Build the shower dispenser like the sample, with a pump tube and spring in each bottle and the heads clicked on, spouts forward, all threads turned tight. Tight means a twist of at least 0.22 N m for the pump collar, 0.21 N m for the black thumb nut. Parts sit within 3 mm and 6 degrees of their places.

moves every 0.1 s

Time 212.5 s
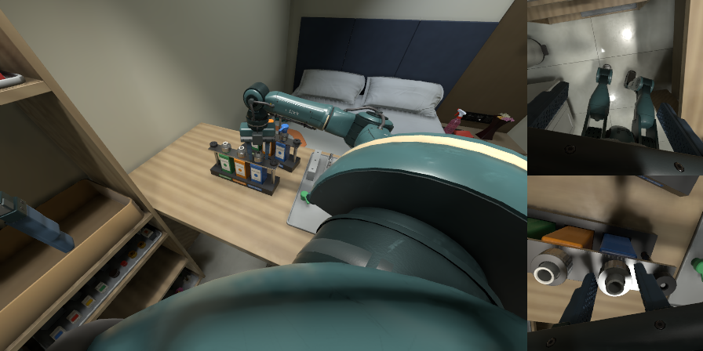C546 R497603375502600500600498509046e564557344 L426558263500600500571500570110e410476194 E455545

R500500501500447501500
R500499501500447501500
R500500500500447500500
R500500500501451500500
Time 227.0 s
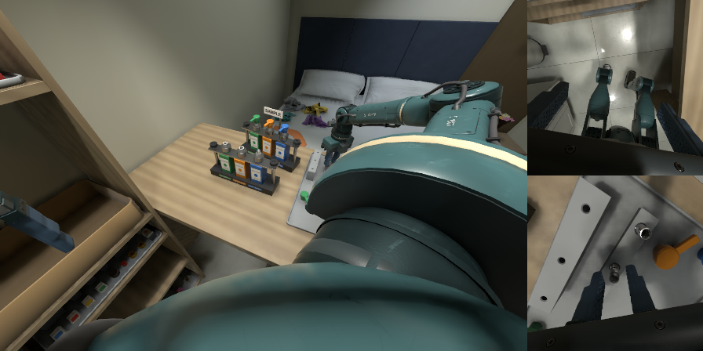C546 R573625392500600500593500537028e592537328 L426558263500600500571500570110e410476194 E455545

hold
hold
R500500500500500500482
hold
hold
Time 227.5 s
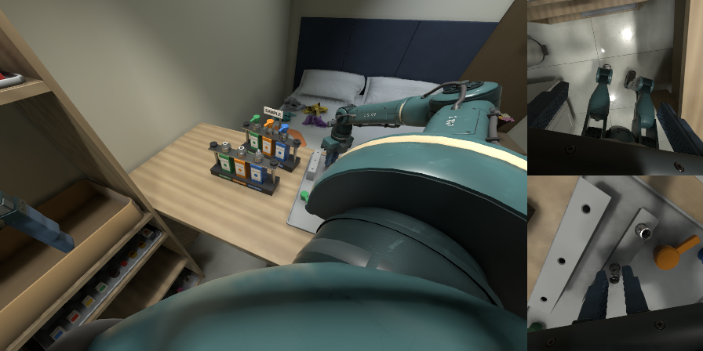C546 R573625392500600500593500537014e592537328 L426558263500600500571500570110e410476194 E455545

hold
hold
hold
R500497500
R500492500
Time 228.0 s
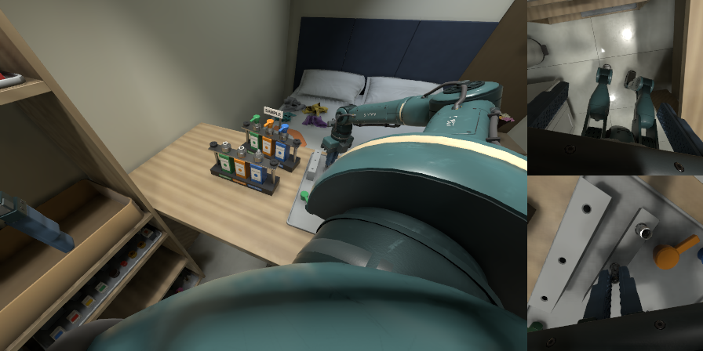C546 R573624392500600500593500537011e592537328 L426558263500600500571500570110e410476194 E455545

R498481499500499500500
R492468499500497500500
R481461498500495500500
R467462496500492500500
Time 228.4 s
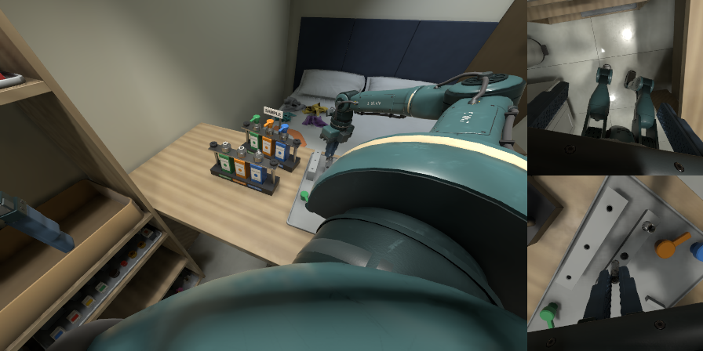C546 R567611391500600500591500542011e594533326 L426558263500600500571500570110e410476194 E455545

R456467495500490500500
R451471494500488500500
R449475494500486500500
R449477494500485500500
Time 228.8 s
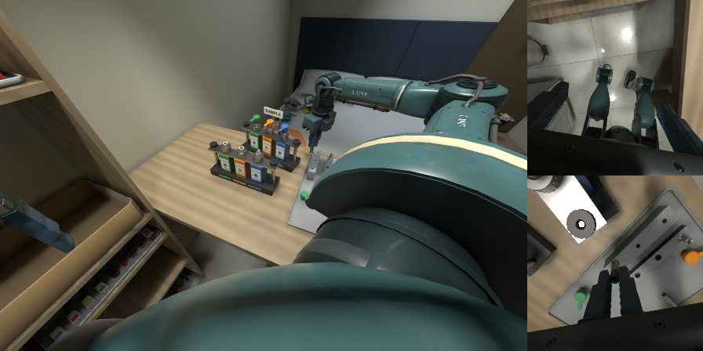C546 R549600389501600500583499556011e591536329 L426558263500600500571500570110e410476194 E455545

R448478494500485501500
R447479493499484501500
R446480493499484500500e471517522
R447481494500484500500
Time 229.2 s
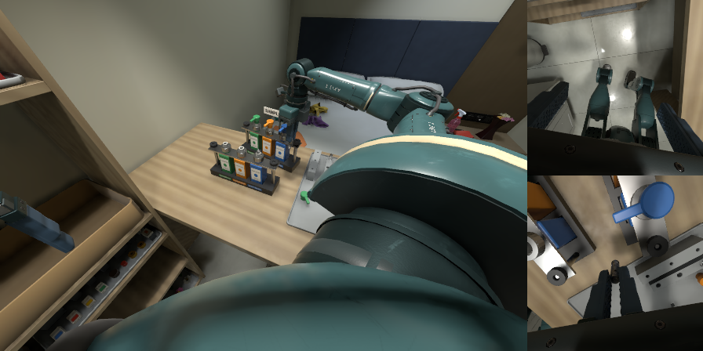C546 R524590387500600500566500575011e581544337 L426558263500600500571500570110e410476194 E455545

R447481494501485500500
R446483493500485500500
R445484493500486500500
R445485493500488500500
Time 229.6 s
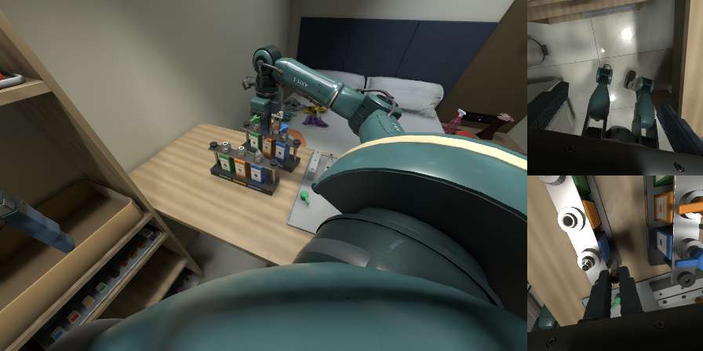C546 R504584384500600500550500586011e564549345 L426558263500600500571500570110e410476194 E455545

R449487494500490500500e455500513
R453490494500492500500e461491510
R465495496500495500500e473488506
R479501498e487493502
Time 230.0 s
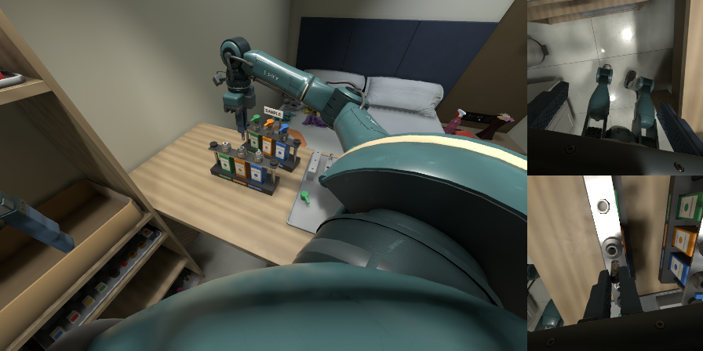C546 R483579382501600500539500592011e547546350 L426558263500600500571500570110e411476194 E455545

R491505499e494498501
hold
hold
hold
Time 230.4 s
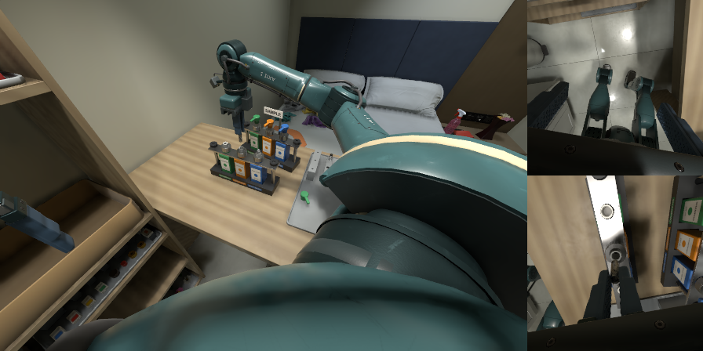C546 R482581382500600500539500592011e546546350 L426558263500600500571500570110e410476194 E455545

R500507500
R500514501500500498500
R501518501
R500517501
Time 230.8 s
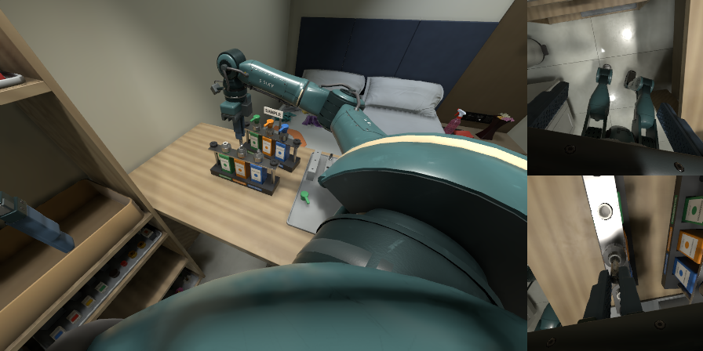C546 R482586382502600500539499592011e546547350 L426558263500600500571500570110e410476194 E455545

R500515500
R500514500
R500513500499500500500
R500514500
